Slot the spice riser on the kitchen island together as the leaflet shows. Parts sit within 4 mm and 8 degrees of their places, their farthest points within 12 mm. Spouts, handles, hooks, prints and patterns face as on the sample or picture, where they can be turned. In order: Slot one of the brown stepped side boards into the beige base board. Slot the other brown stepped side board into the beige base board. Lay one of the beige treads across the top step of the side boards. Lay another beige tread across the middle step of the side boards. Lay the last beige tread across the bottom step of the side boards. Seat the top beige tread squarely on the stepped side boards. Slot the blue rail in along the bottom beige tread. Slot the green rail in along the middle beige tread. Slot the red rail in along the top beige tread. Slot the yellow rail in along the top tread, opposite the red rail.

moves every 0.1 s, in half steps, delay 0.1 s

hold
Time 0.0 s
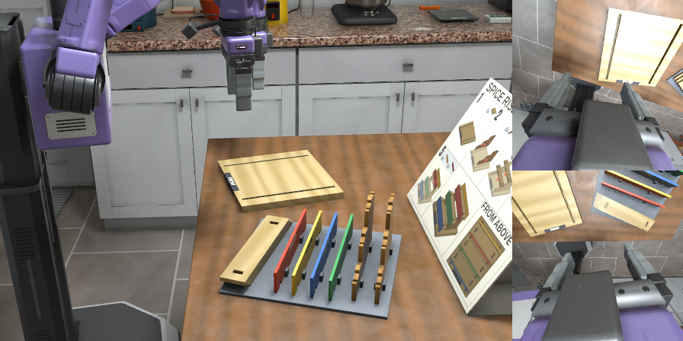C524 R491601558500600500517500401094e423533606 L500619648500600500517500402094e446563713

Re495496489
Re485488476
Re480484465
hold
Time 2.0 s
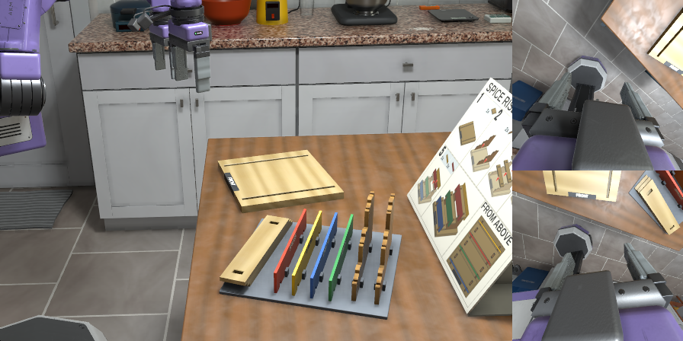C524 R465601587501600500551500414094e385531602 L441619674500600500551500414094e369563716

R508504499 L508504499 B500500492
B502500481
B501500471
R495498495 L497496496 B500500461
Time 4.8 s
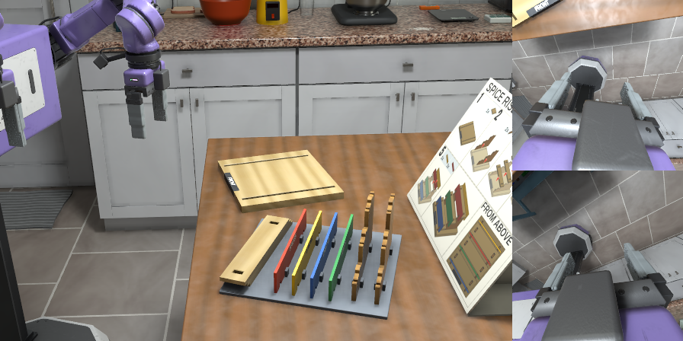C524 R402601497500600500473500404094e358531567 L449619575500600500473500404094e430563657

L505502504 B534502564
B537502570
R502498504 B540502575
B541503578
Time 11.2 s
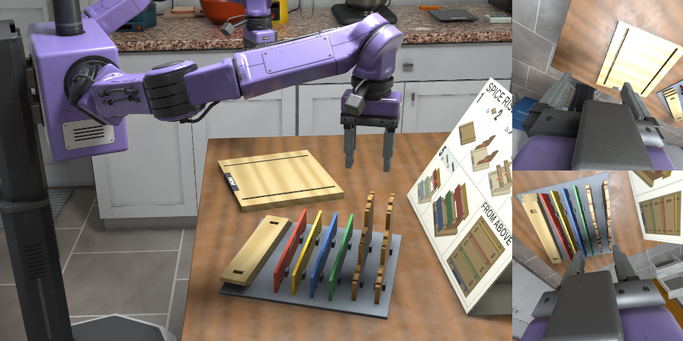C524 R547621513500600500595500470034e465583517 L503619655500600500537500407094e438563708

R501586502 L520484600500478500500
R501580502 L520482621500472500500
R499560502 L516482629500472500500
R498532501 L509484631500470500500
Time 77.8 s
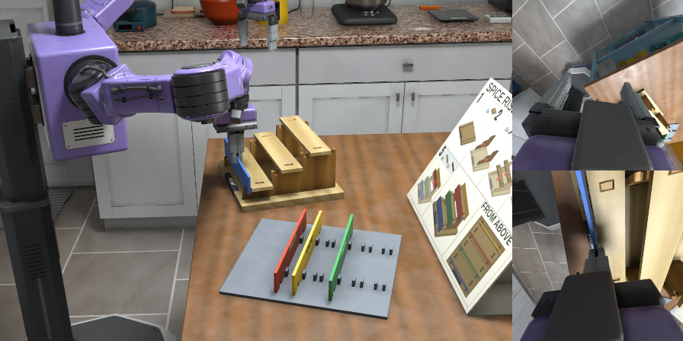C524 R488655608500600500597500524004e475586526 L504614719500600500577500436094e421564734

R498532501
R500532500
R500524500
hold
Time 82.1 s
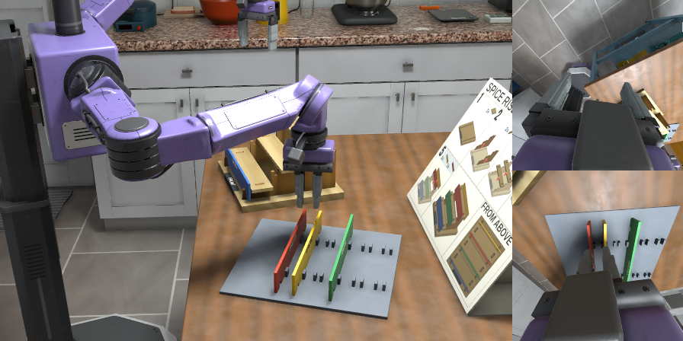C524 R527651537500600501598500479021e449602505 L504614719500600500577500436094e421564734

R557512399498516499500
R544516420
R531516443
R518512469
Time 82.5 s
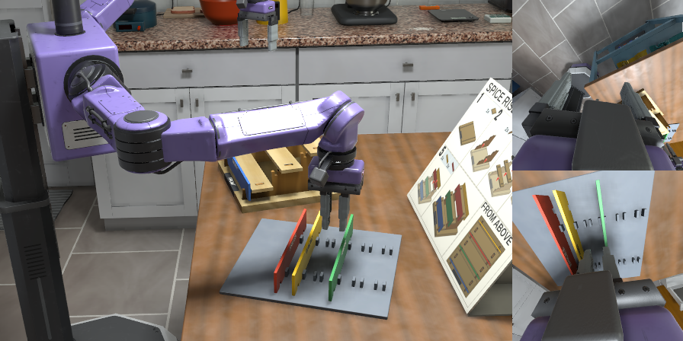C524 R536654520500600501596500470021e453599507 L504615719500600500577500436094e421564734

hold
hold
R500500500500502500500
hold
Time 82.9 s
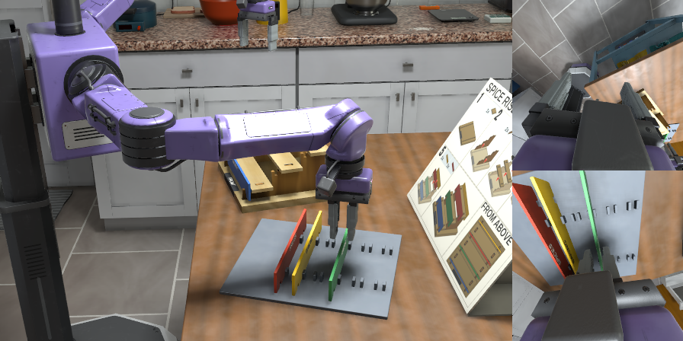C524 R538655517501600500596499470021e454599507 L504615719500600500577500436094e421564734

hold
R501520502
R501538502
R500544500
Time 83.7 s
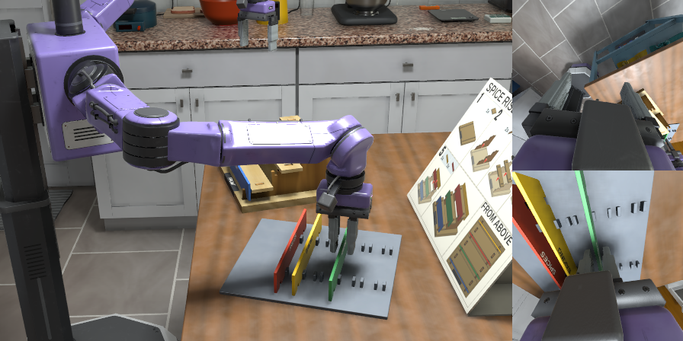C524 R538663517500600500596500470021e455599508 L504615719500600500577500436094e421564734

R500498500500500500479
hold
hold
hold
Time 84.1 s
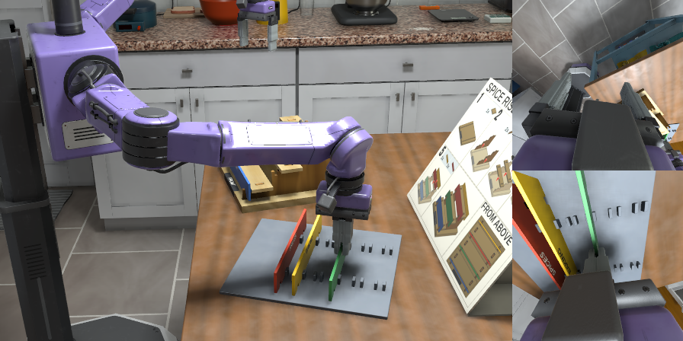C524 R538663517500600500596500470004e455599508 L504615719500600500577500436094e421564734

R500496500
R501484502
R501470502
R498460501
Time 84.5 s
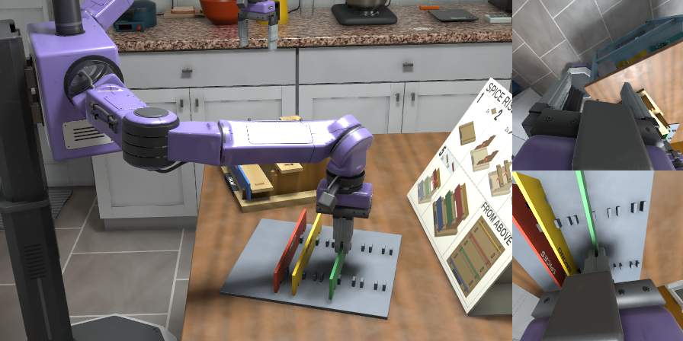C524 R538660517500600500595500470004e455599508 L504615719500600500577500436094e421564734

R498458501
R500470500
R500486500
hold
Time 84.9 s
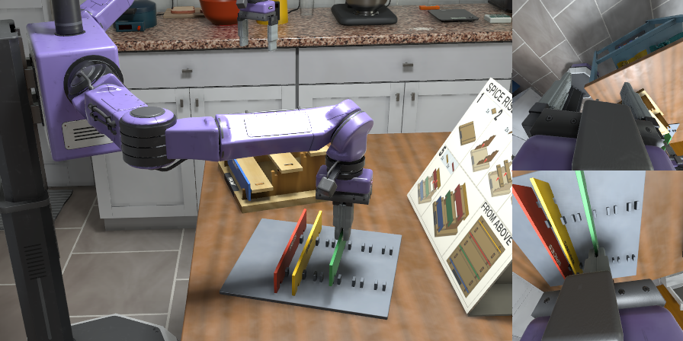C524 R538655517500600500596500470004e454599507 L504614719500600500577500436094e421564734

hold
hold
R495478510
R491458524
R481444554500494500500
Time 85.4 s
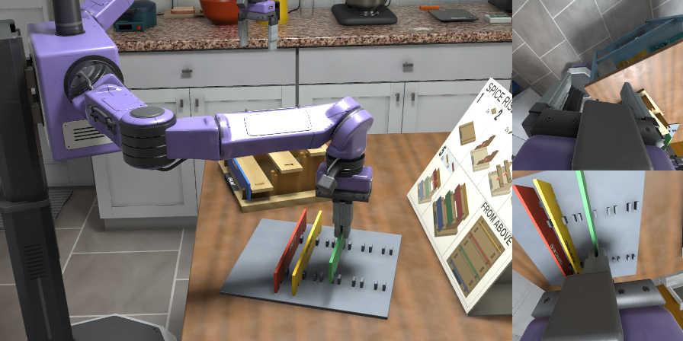C524 R537652519500600500596500470004e454599507 L504615719500600500577500436094e421564734

R470444580498484501500
R463450603500472500500
R461458612501464502500
R458466617501460502500
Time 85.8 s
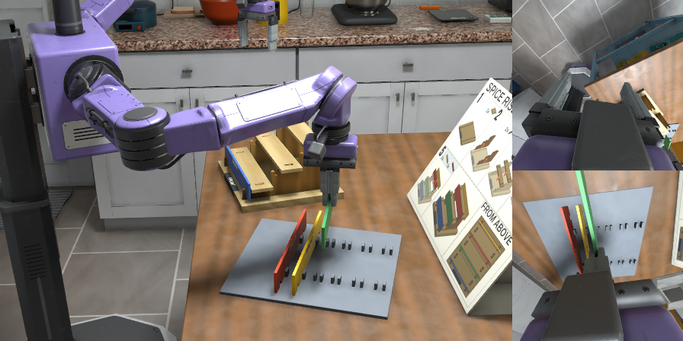C524 R531642536501600500599499484004e453598507 L504615719500600500577500436094e421564734

R457472618501460502500
R455476620500460500500
R457478620500460500500
R457478620501464502500e531474518
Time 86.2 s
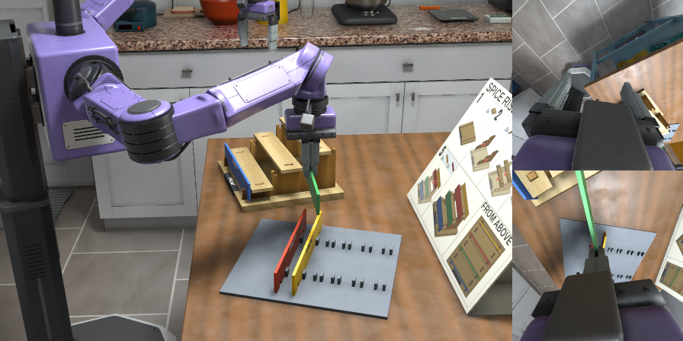C524 R524637557501600499600499510004e456595509 L504615719500600500577500436094e421564734

R457478620502470501500
R456480622502482501500
R456480622
R456482622
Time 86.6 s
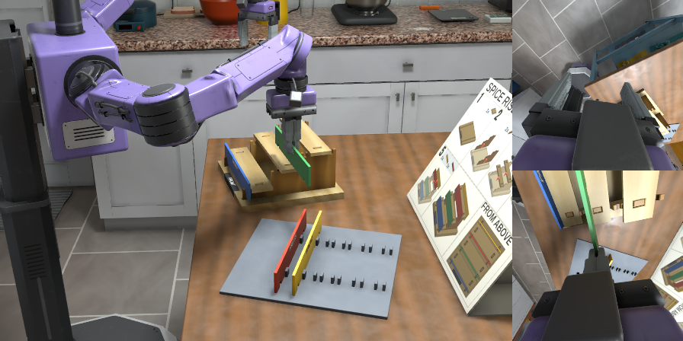C524 R516634579501600499597499523004e463588514 L504615719500600500577500436094e421564734

R456488622
R456500622e552460561
R457512618
R464534601
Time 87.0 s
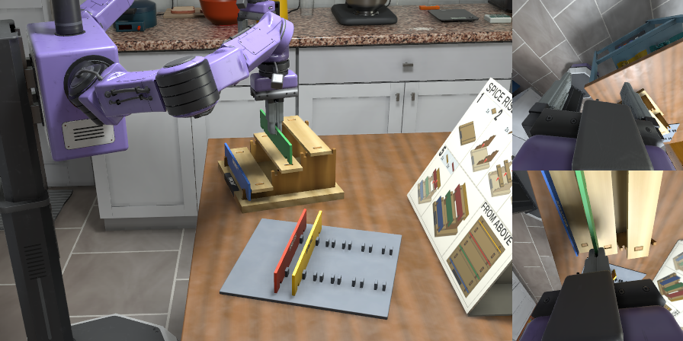C524 R508633601501600499597499523004e473580525 L504615719500600500577500436094e421564734

R472550580
R484554549
R491546524
R496528507
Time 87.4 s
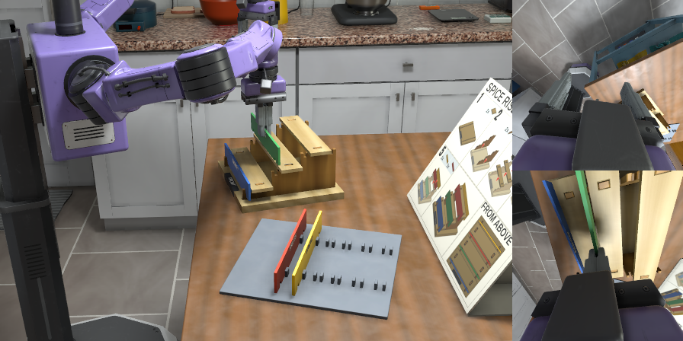C524 R504641612500600500597500523004e478579532 L504615719500600500577500436094e421564734

hold
hold
hold
R500506500500498500500
R500514500
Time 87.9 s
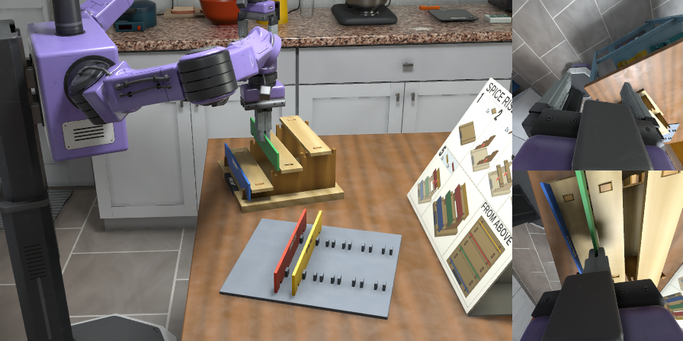C524 R504643612501600500597499523004e478580532 L504615719500600500577500436094e421564734

R500518500
R500520500
R500522500
R500528500
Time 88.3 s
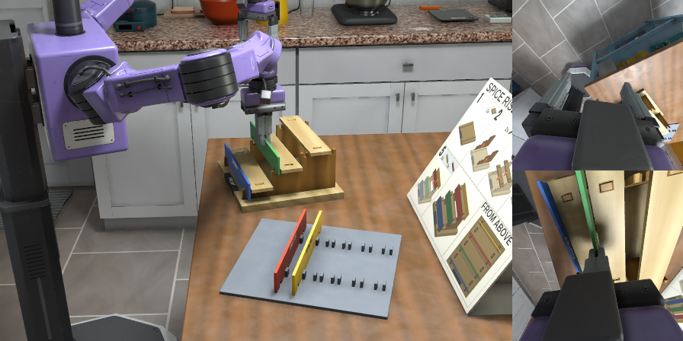C524 R504646612501600500597499524004e479581532 L504615719500600500577500436094e421564734

R500532500
R500534500501500502500
R500524500
R500516500
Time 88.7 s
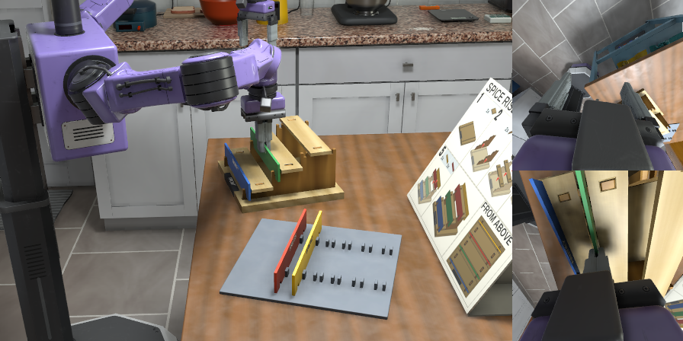C524 R504650612501600500597499524004e479582532 L503614719500600500577500436094e421564734

hold
hold
R500522500
R500526500
R500528500e504516501
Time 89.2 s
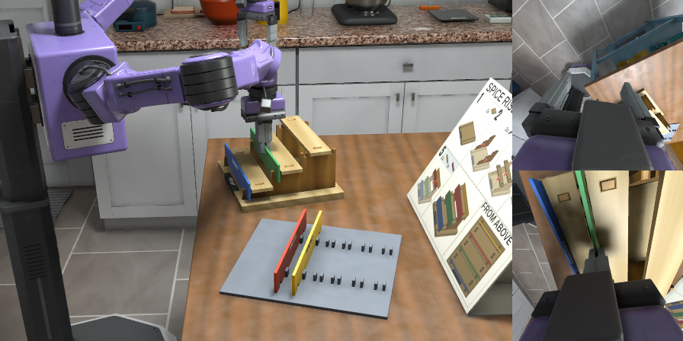C524 R504650612501600500597499524004e479582532 L503614719500600500577500436094e421564734

hold
hold
R500522500
R500512500
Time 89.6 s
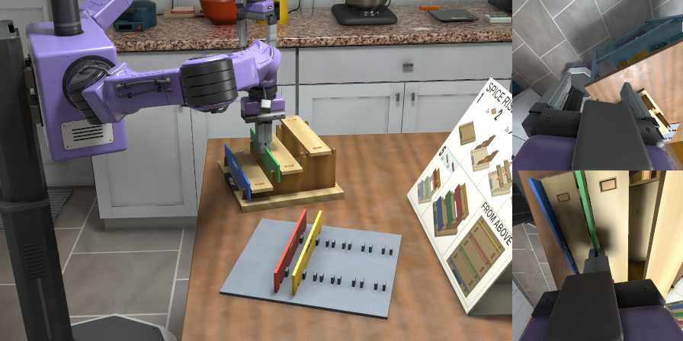C524 R504651612501600500597499524004e480583532 L503614719500600500577500436094e421564734

R500500500
R500498500
hold
hold
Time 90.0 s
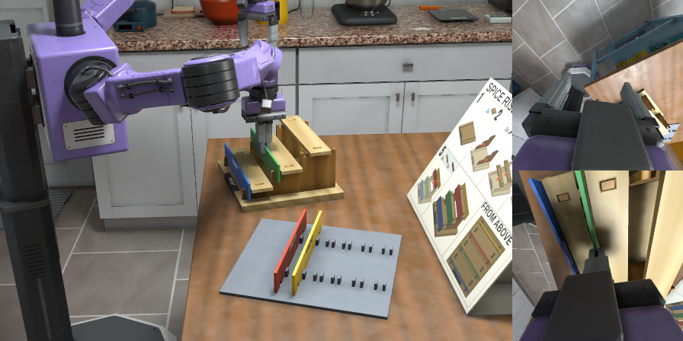C524 R504650612500600500597500524004e479583532 L504615719500600500577500436094e421564734

hold
hold
R500498500500500500517
hold
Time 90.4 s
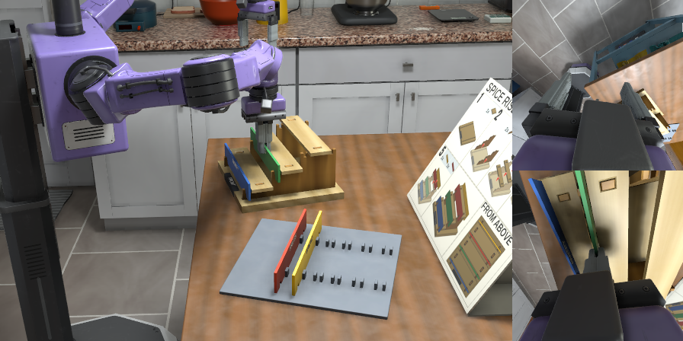C524 R504650612500600501597500524009e479583532 L504614719500600500577500436094e421564734

hold
hold
R500498500
R500480500
R501460496
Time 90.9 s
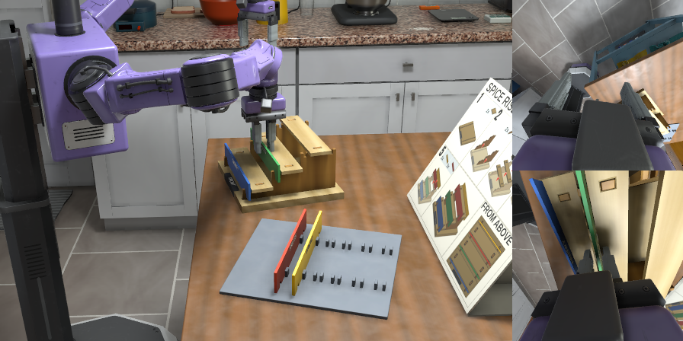C524 R504650612500600501597500524021e479582532 L504614719500600500577500436094e421564734

R503448474
R505452448
R508470416500506500500
R512488394500514500500e444542427
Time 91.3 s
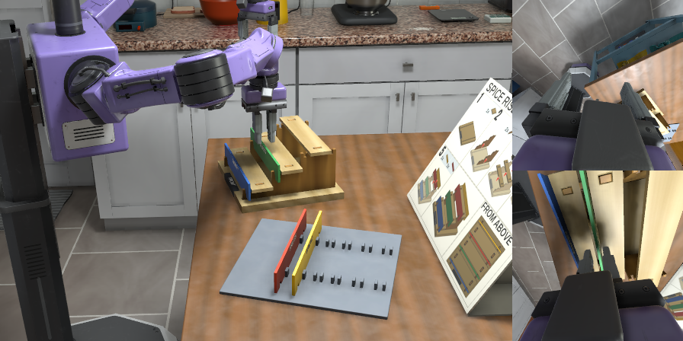C524 R505641604500600501597500523021e474582525 L504615719500600500577500436094e421564734

R514504381498520501500
R515514378498524501500
R515522378498526501500
R513526379498526501500
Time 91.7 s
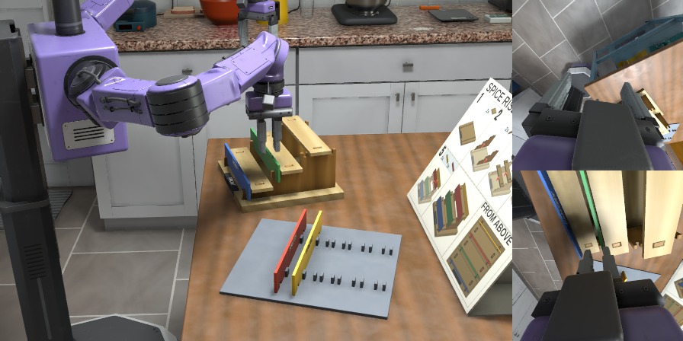C524 R508642585500600501599500511021e461592512 L504614719500600500577500436094e421564734

R513528379498526501500
R513528379498526501500
R515528378498528501500
R514528376498528499500
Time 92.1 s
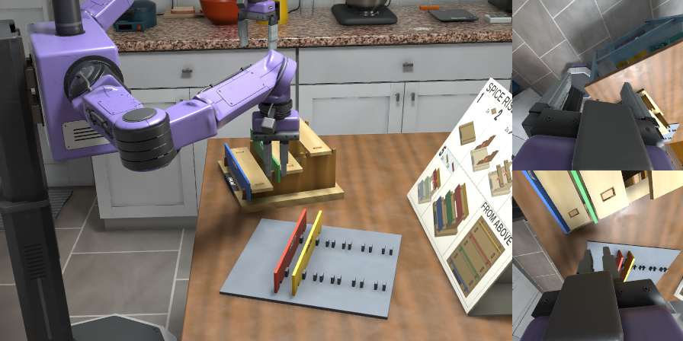C524 R510646563500600501600500495021e448603505 L504614719500600500577500436094e421564734

R514528376498528499500
R513526379498526501500
R514526383498524501500
R513524392498522501500
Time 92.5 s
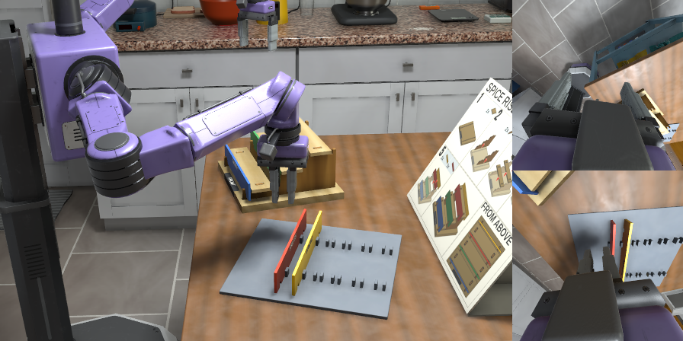C524 R513651541500600501598500478021e438610502 L504614719500600500577500436094e421564734

R510520411
R507514435498508499500
R503508463
hold
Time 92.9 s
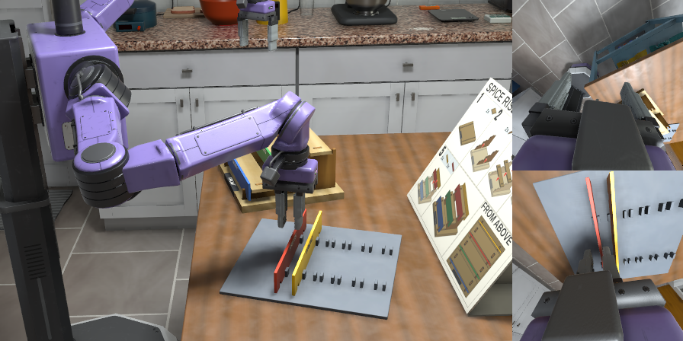C524 R514655526500600500595500470021e435613502 L504614719500600500577500436094e421564734

hold
R500500500500500500500
hold
R500504500
R500520500
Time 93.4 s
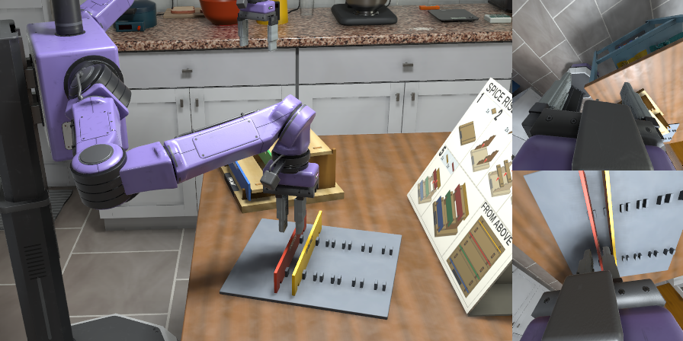C524 R515655525501600500595499470021e434613502 L504615719500600500577500436094e421564734

R499536498501500502500
R499542498
R499536498
R500522500
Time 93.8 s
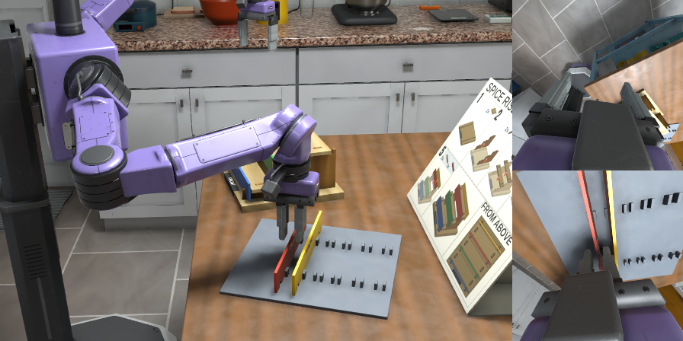C524 R515661524500600500595500470021e434614502 L504615719500600500577500436094e421564734

hold
hold
R500498500500498500479
hold
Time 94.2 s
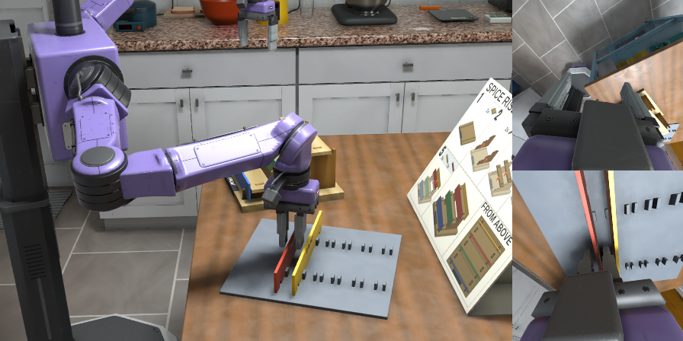C524 R514663524500600500595500470021e434614502 L504615719500600500577500436094e421564734

R500500500500500500500
hold
R501496502
R500484500
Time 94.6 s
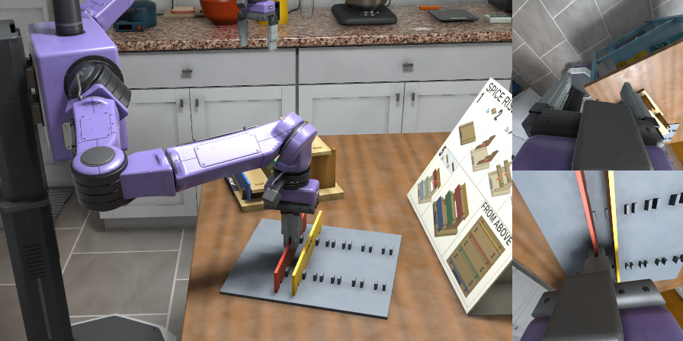C524 R515663525500600500595500470004e434614502 L504615719500600500577500436094e421564734

R500470500
R500460500
R498458501
R498470501
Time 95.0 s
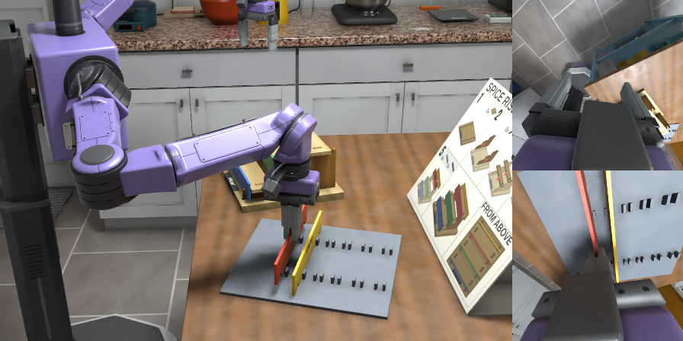C524 R515656524500600500595500470004e435613502 L504615719500600500577500436094e421564734

R500486500
hold
hold
hold
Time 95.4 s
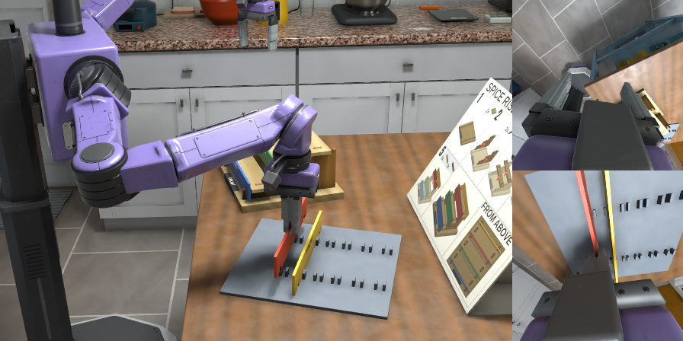C524 R515655524500600500595500470004e435612502 L504615719500600500577500436094e421564734

R499478511
R501456525
R502440556500496500500
R505438584500492500500
R508444608500484500500
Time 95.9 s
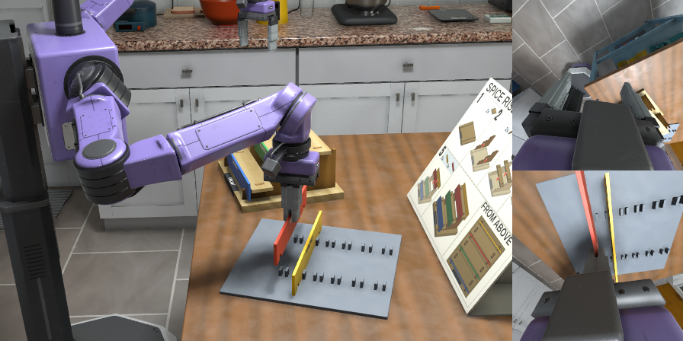C524 R515647531500600500596500471004e439608502 L504614719500600500577500436094e421564734

R509452619500478500500
R508460623500474500500
R507464625500474500500
R507468625502474499500
